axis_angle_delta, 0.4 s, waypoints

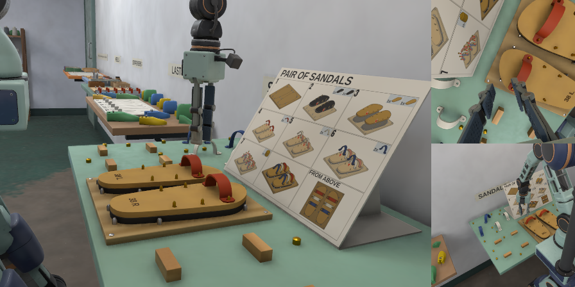R 455 -22 105, 0 -1 -100, -76 -65 1, 38. Base. Camera 122 -788 283, 42 88 -23, 91 -42 5

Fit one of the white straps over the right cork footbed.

position: 5.1 10.3 -0.9; rotation: 0.02 -0.01 1.00 24.9
